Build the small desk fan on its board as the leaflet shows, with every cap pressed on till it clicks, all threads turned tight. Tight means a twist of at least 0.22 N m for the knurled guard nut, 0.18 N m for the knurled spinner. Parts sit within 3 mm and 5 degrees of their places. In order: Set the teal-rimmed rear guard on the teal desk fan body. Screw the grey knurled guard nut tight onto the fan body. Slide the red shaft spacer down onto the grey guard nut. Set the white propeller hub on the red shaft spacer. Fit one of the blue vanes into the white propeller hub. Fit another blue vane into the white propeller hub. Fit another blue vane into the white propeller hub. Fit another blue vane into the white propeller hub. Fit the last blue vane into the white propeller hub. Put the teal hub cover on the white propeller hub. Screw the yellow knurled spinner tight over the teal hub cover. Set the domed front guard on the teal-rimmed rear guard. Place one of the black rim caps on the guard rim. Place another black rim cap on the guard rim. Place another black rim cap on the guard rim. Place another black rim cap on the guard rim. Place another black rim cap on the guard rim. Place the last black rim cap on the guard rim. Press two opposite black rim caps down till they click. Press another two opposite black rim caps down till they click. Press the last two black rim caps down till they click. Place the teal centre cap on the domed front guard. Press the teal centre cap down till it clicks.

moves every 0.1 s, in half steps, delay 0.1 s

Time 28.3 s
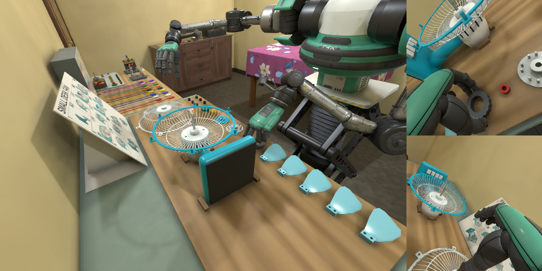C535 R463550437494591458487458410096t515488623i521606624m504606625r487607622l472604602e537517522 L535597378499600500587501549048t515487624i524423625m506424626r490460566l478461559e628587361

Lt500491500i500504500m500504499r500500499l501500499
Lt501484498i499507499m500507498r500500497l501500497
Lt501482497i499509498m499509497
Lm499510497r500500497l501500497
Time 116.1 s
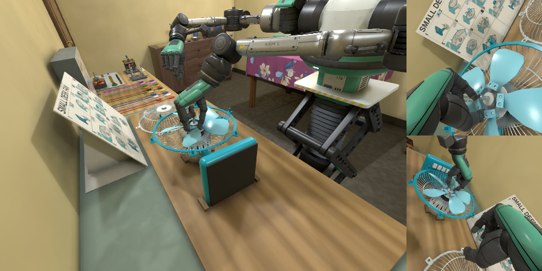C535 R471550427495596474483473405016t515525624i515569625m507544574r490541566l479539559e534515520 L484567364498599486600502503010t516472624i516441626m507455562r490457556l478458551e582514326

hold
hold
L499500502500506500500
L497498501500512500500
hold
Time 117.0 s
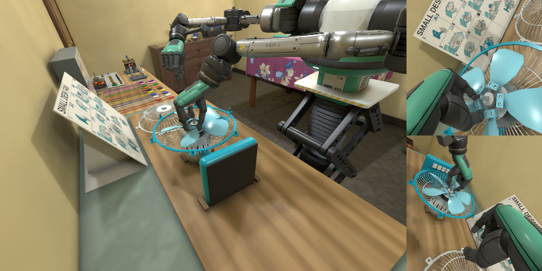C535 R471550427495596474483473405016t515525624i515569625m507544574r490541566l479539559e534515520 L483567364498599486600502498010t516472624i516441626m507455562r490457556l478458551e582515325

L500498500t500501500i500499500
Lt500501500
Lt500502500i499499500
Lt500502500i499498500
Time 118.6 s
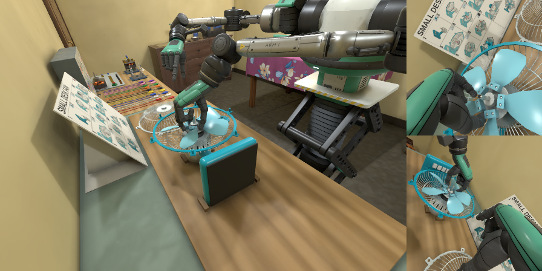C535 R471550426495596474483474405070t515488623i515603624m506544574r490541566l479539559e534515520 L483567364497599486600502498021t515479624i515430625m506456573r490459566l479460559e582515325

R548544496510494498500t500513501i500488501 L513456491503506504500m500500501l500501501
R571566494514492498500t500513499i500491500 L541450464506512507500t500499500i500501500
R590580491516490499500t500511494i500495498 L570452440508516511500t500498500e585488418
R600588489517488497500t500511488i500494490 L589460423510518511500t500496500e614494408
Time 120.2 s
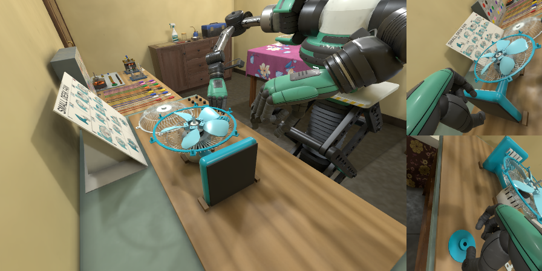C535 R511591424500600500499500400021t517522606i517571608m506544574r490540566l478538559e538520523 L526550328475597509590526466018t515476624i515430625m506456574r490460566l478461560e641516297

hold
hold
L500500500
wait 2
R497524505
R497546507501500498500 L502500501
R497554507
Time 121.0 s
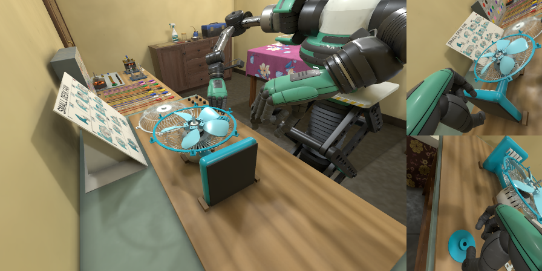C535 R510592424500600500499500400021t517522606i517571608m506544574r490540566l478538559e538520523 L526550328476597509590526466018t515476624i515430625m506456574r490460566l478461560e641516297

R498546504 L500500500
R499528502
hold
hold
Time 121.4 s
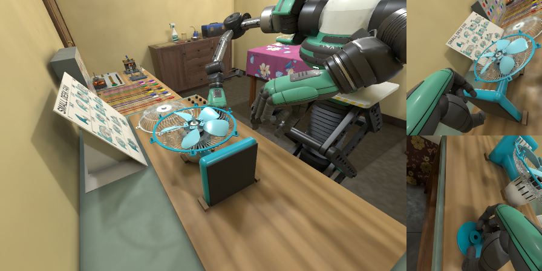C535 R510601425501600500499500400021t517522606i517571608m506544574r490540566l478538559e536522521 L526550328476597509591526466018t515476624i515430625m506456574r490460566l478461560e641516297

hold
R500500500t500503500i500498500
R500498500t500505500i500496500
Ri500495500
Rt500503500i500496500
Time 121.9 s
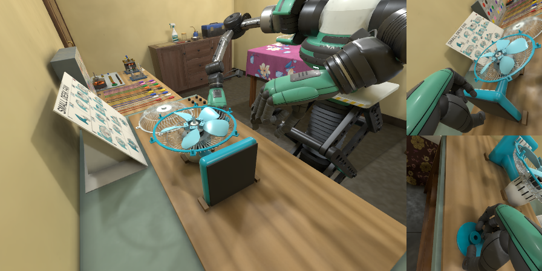C535 R510601425501600500499500400016t517525606i517568607m506544574r490540566l478538559e536522521 L526550328476597509591526466018t515476624i515430625m506456574r490460566l478461560e641516297

Rt500502500i500496500
Rt500502500i500496500
Rt500503500i500496500
Rt501503500i501495500
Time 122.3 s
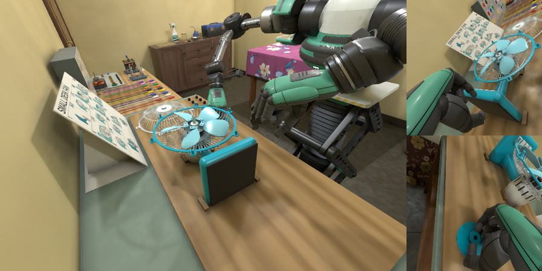C535 R510601425501600500499500400011t517528606i518564608m506544574r490540566l478538559e536522521 L526550328476597509590526466018t515476624i515430625m506456574r490460566l478461560e641516297

Rt500500499i500499499
Rt501503498i501497498m500500498r500500498l501501498
Rt500506497i501494496m500500497r500500497l501501497
Ri501494497m500500497r500500497
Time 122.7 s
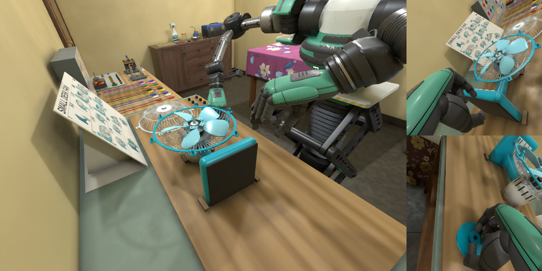C535 R510601425501600500499500400010t517528606i518563607m506544574r490540565l479539559e536522521 L526550328476597509590526466018t515476624i515430625m506456574r490460566l478461560e641516297

Rt500506498i501492497m500500497r500500497l501500498
R500492500m500500497r500500497l501500498
R500466500500504500500m500500497r500500497l500500498
R498432495499506502500m500500497r500500497l500500498
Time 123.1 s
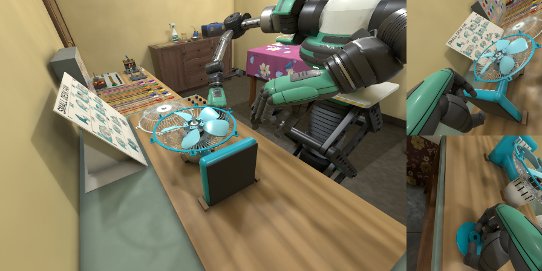C535 R510600425501600500499500400008t518530606i518563608m506544569r490540561l479539555e537522521 L526550328476597509590526466018t515476624i515430625m506456574r490460566l478461560e641516297

R493398486501510503500
R488380470502514501500m500500497r500501497l500501498
R478380448500518500500
R467394425500518500500m500500497l500501498e449490449
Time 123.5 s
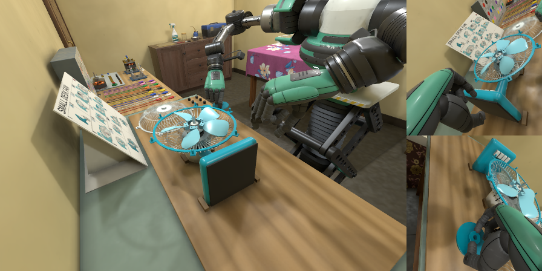C535 R508579421499600500491500400008t518530606i518563608m506544566r490541558l479540553e538519523 L526550328476597509590526466018t515476624i515430625m506456574r490460566l478461560e641516297

R456418404500518500500m500501498r499501499l500501499e430488423
R450438390500518500500e425488405
R448460381500516500500e428492389
R446470375500516500500r500502499e438492383
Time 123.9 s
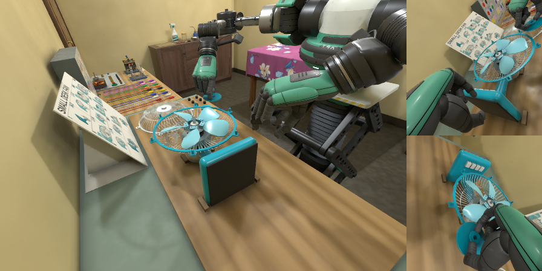C535 R499563401500600501478501402009t518530606i518563608m506545563r490542557l478541551e525517509 L526550328476597509591526466018t515476624i515430625m506456574r490460566l478461560e641517297

R446482375500516500500e449492377
R449490383497514501500e464494384
R458500405499512502500
R471508434498510504500
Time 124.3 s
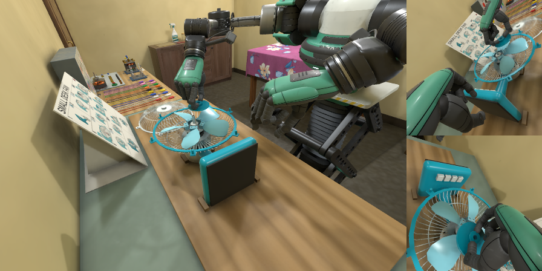C535 R488560376501600501468501405009t518530606i518563608m506545563r490543556l478541551e514515484 L526550328476597509591526466018t515476624i515430625m506456574r490460566l478461560e641517297

R485508466
hold
hold
hold
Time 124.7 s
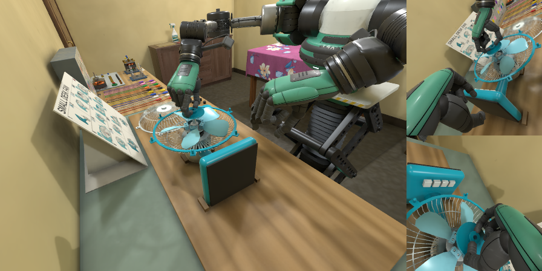C535 R485561370500600501465500406009t518530606i518563608m506545563r490543556l478541551e513515474 L526550328476597509590526466018t515476624i515430625m506456574r490460566l478461560e641516297

R499502502
R498506504496500500500
R498510504494500499500
R498512504496500500500
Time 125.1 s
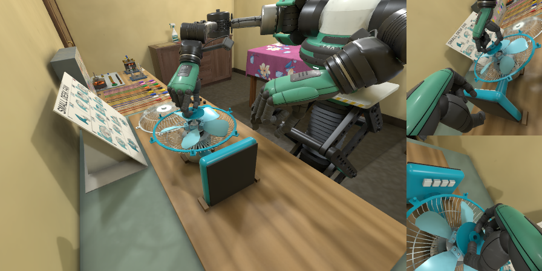C535 R485561370500600499465499406009t518530606i518563608m506545563r490543556l478541551e513515475 L526550328476597509590526466018t515476624i515430625m506456574r490460566l478461560e641516297

R499510502
R500510500
R500514500t499505498
R502516501
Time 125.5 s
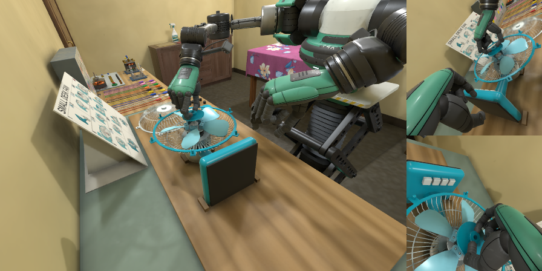C535 R485563370499600497465497406009t518530606i518563608m506545563r490543556l478541551e513517476 L526550328476597509590526466018t515476624i515430625m506456574r490460566l478461560e641516297

R499514502
R499512502
R499512502
R499512502
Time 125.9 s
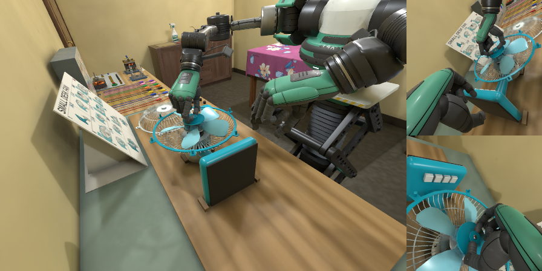C535 R485567370500600497465497406009t518530606i518563608m506545563r490543556l478541551e513518476 L526550328476597509590526466018t515476624i515430625m506456574r490460566l478461560e641516297

R499512502
R499512502
R499508502
R501504503
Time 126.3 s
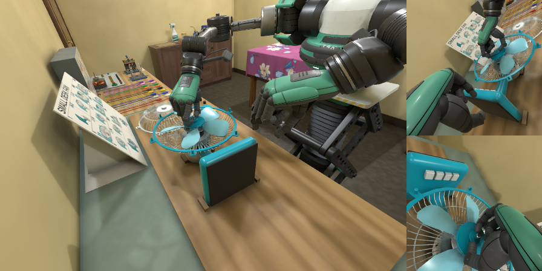C535 R485569370500600497465497406009t518530606i518563608m506545563r490543556l478541551e513519476 L526550328476597509590526466018t515476624i515430625m506456574r490460566l478461560e641516297

hold
hold
hold
R499502502
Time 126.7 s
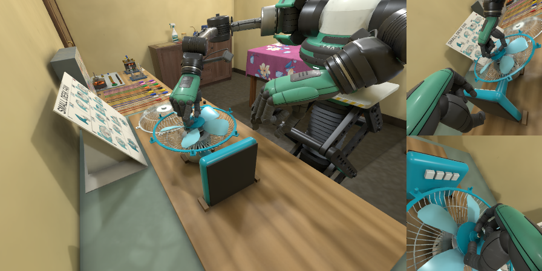C535 R485569370500600497465497406009t518530606i518563608m506545563r490543556l478541551e513519476 L526550328476597509590526466018t515476624i515430625m506456574r490460566l478461560e641516297

hold
Rt499505498i502491495
hold
Rt499503499i501494498
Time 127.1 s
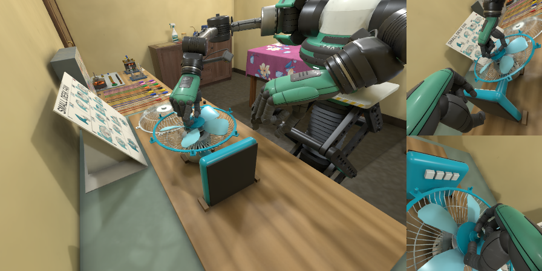C535 R485569370500600497465497406009t518530606i518563608m506545563r490543556l478541551e513519476 L526550328476597509590526466018t515476624i515430625m506456574r490460566l478461560e641516297

R499500502t500501500i500499500
R499498502t500499500i500501500
Rt500498500i500502500
R500498500t500497500i500502499
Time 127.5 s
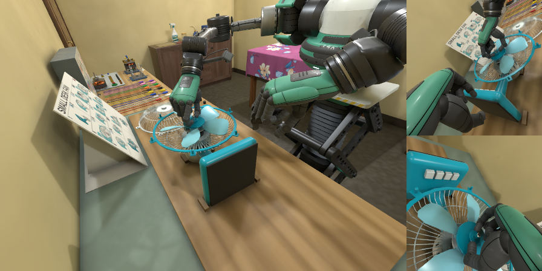C535 R485569370500600497465497406010t518529607i518564608m506545563r490543556l478541551e513519476 L526550328476597509590526466018t515476624i515430625m506456574r490460566l478461560e641516297

Rt499497500i499502500
Rt499494501i499507500m500499503r500498502l500499502
Rt499495500i499505500m500499507r500499504l501497503
Rt500497500m500498507r500497504l501498505
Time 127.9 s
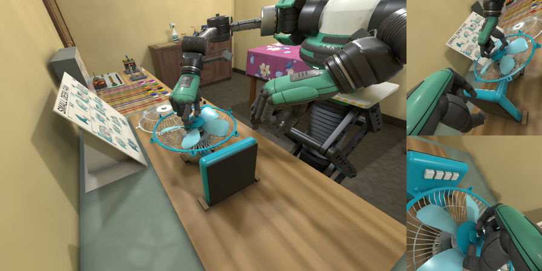C535 R485569370500600497465497406015t517525607i517568608m506544564r490543556l478541552e513519476 L526550328476597509590526466018t515476624i515430625m506456574r490460566l478461560e641516297

Rm500500506r500499505
R503498499t500501500m500500504r500500504l500500503
Rm500501503r500500504
Rr500500502l500500502
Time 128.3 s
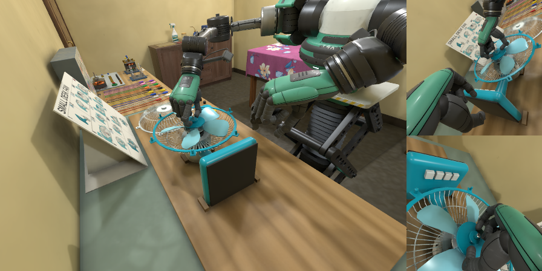C535 R485569370500600497465497406019t517523607i517571608m506543573r490541563l479539557e513519476 L526550328476597509590526466018t515476624i515430625m506456574r490460566l478461560e641516297

Rm500500501r500500502
Rr500500502l500500502
R500486500
R500470500
R500462500
R500464500
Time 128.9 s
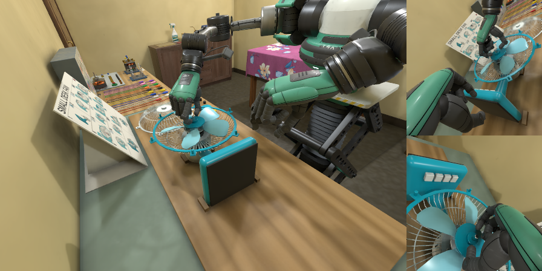C535 R485566370500600497465498406019t517523607i517571608m506543574r490540566l478539560e513518476 L526550328476597509591526466018t515476624i515430625m506456574r490460566l478461560e641516297

R500478500
R500490500
hold
hold
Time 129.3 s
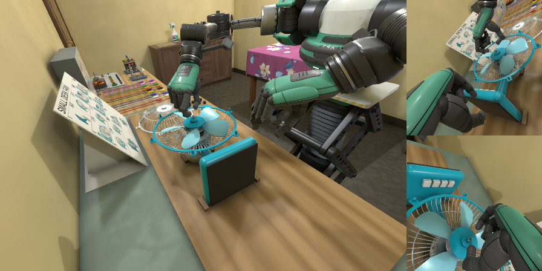C535 R485561370500600497465497406019t517523607i517571608m506543574r490540566l478539560e513517476 L526550328476597509590526466018t515476624i515430625m506456574r490460566l478461560e641516297

hold
hold
R499500502
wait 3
Ri500500501
Rt501496506i500506508m499500508
Rt501485515i501518516m499508528
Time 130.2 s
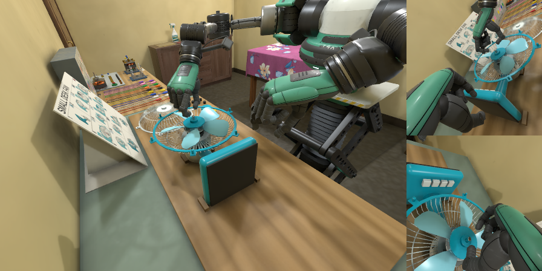C535 R485561370500600497465497406019t517523607i517571608m506543574r490540566l478539560e513517476 L526550328476597509590526466018t515476624i515430625m506456574r490460566l478461560e641516297

Rt501473516i504528514m499535546
Rt498470509i506524507m501557540
Ri503515500m501546521
Rt498491499i503506499m501531503
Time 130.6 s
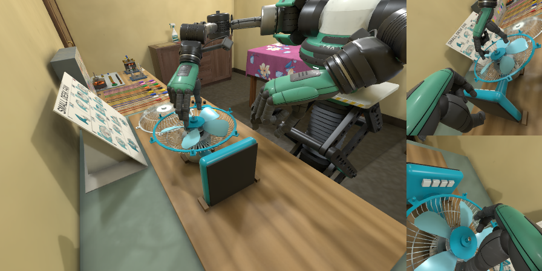C535 R485561370500600497465497406075t518497624i520600625m506575622r490540566l478539560e513517476 L526550328476597509590526466018t515476624i515430625m506456574r490460566l478461560e641516297

Rt499497499
hold
Ri501500500
R503490508t499509501i501491501m500494500
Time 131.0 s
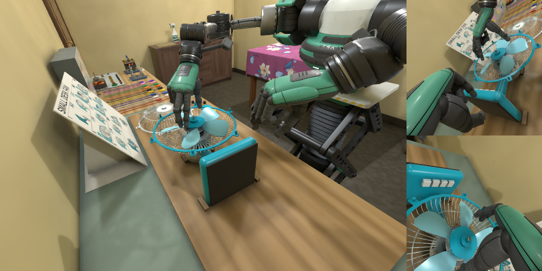C535 R485561370500600497465497406096t515488623i523606624m507606625r490540566l478539560e513517476 L526550328476597509590526466018t515476624i515430625m506456574r490460566l478461560e641516297

R506472525t500515501i500485501m500488500e503482526
R512464554t500516501i500486501m500487501
R520474589t500513500i500488500m500487500
R529492613t500513500i500488500m500488500
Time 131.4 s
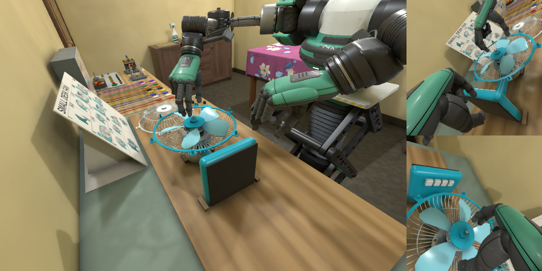C535 R486556378499600497465497406073t515503624i524590625m507593625r490540566l478539560e514514482 L526550328476597509591526466018t515476624i515430625m506456574r490460566l478461560e641517297

R531506623503500499500t500507500i500495500m500488500
R530514624t500505500i500495500m500495500
R530518624t500499500i500499500m499500500
R531524623t500505500i500496500m500499500r500500499l501500499
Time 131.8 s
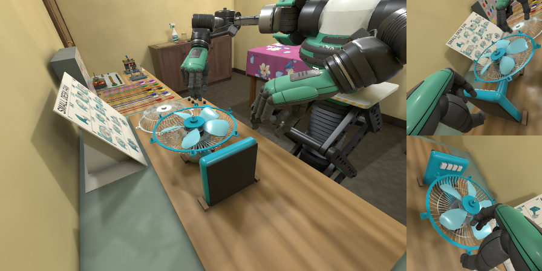C535 R493558402499600498465498406053t515513624i524581625m506581625r490540566l478539560e522515504 L526550328476597509590526466018t515476624i515430625m506456574r490460566l478461560e641517297

R530530620503500499500t500501500i500498500r500499500l501500500
R529542617t500503500
R528558610504500497500t500499500m500499500
R523576592m500499500
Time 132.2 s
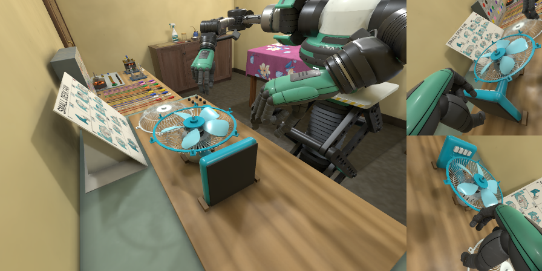C535 R499565427499600498465498407049t515515624i524579625m506580625r490540566l479539560e540516524 L526550328476597509590526466018t515476624i515430625m506456574r490460566l478461560e641517297

R519592568r500501500
R510592544
R505572522
R501546507
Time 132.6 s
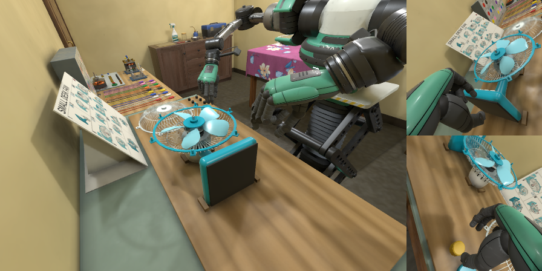C535 R502580439500600499464499407050t515514624i524579625m506579625r490540566l479539560e551515532 L526550328476597509590526466018t515476624i515430625m506456574r490460566l478461560e641517297

R502520501
R502504501502500501500
R500498500
hold
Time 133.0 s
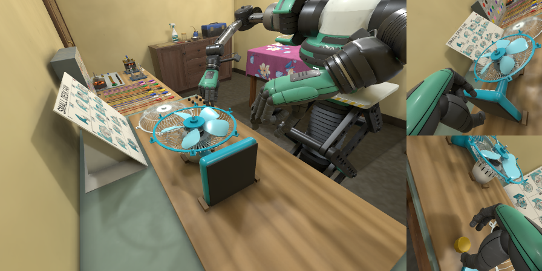C535 R502586440500600500464500407050t515514624i524579625m506579625r490540566l479539560e551515532 L526550328476597509590526466018t515476624i515430625m506456574r490460566l478461560e641517297

R499512502t500505500i500495500m500495500
R497540505
R497556505t500505500i500495500m500495500
R498548504t500504500i500495500m500495500
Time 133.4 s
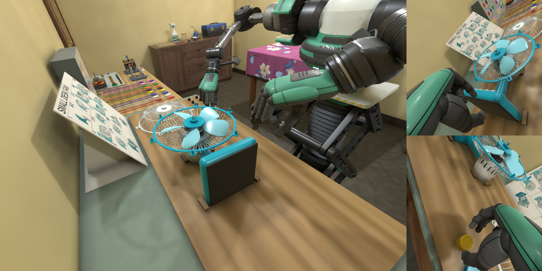C535 R502590440500600500464500407043t515517624i524575625m506576625r490540566l479539560e550516531 L526550328476597509590526466018t515476624i515430625m506456574r490460566l478461560e641517297

R500528500t500504500i500495500m500495500
Rt500504500i500495500m500495500
R500502500t500504500i500495500m500495500
Rt499504500i500495500m500495500
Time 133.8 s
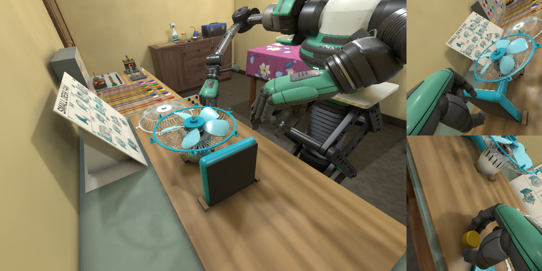C535 R501597440500600500464500407032t516522624i524569625m506570625r490540566l479539560e548517530 L526550328476597509590526466018t515476624i515430625m506456574r490460566l478461560e641517297

Rt499504500i500495500m500495500
Rt499500500i500494500m500495500
Rt500502499i500499499m500499499
Rt501510498i499497499m500497499r500500498l500501499
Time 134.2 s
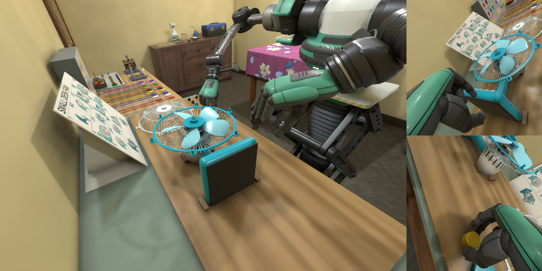C535 R501597441500600500464500407026t514523625i524563626m506564626r490540566l479539560e548517530 L526550328476597509590526466018t515476624i515430625m506456574r490460566l478461560e641517297

Rt502518496i499495498m500495498r500500497l500500497
Rt502519495i499492498m499492497
R501482498500496500500i499491497m499491496r500500497l501500497
R499458497500494500500m499490496r500500497
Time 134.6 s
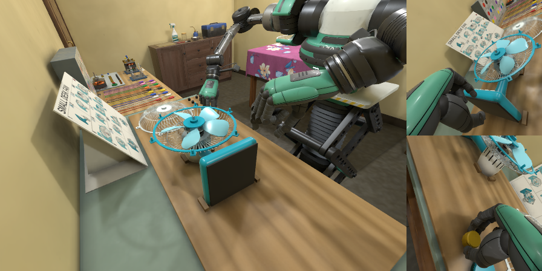C535 R502597441500600500465500407023t515527624i524564625m506565625r490540563l479539557e548517530 L526550328476597509590526466018t515476624i515430625m506456574r490460566l478461560e641517297

R496426485500490500500l501501498
R491398467500484500500m500491497r500500497l500500498
R488390441501478498500
R483400419501478498500r500500497l500500498
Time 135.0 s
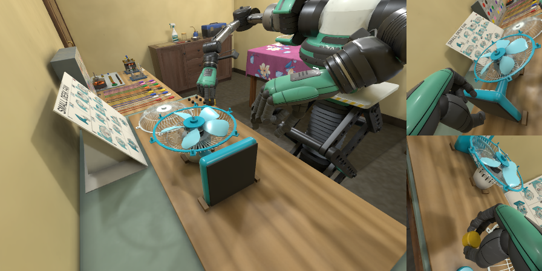C535 R500580436500600500473500404023t515526624i524563625m506565625r491540560l479540554e548516530 L526550328476597509590526466018t515476624i515430625m506456574r490460566l478461560e641517297

R477418399500478500500e414500433
R474432386498480499500
R472442381500480500500r499501498l500501499
R475454378500482500500
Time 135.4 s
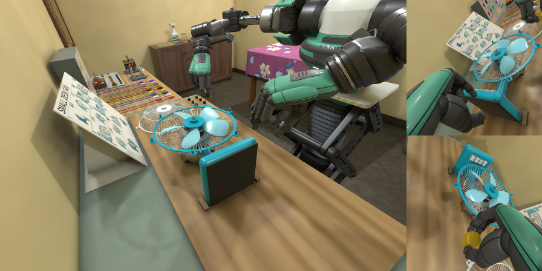C535 R496564415501600500488500401023t515526624i524563625m506565625r491540558l479540553e533516518 L526550328476597509591526466018t515476624i515430625m506456574r490460566l478461560e641516297

R474454375499482502500
R473458373497480501500r500502499l500501499e441486380
R473466373498480499500
R473476375500478500500
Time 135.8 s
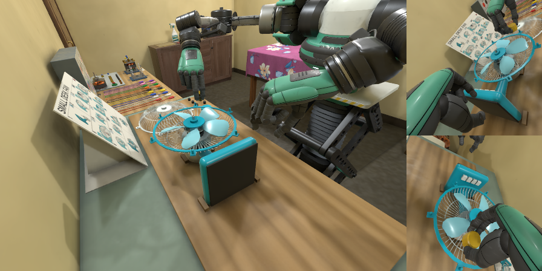C535 R490555389501600500503500400023t515526624i524563625m506565625r490542556l478541551e518514494 L526550328476597509591526466018t515476624i515430625m506456574r490460566l478461560e641517297

R479494395499480502500
R487520430499484502500
R492526465497490501500
R496516489
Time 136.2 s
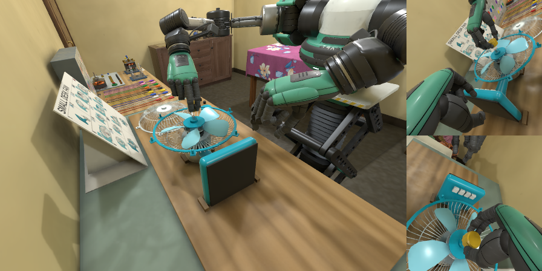C535 R486555370501600501516501401023t515526624i524563625m506565625r490543556l478541551e513514470 L526550328476597509591526466018t515476624i515430625m506456574r490460566l478461560e641517297

hold
hold
hold
R499502502
